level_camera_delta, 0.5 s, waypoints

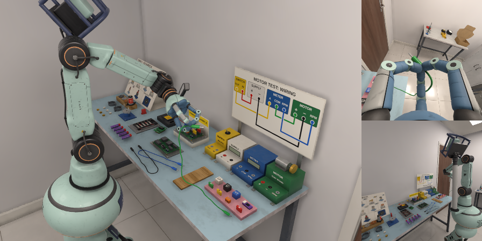R 27 541 945, 46 33 -83, -89 18 -42, 2, tips 0 -8 129, 9 3 133, -9 3 133. Base. Camera 998, -1 48 88, 100 2 0

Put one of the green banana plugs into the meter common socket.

R470421495483493511498t500501500i491497494m510496493
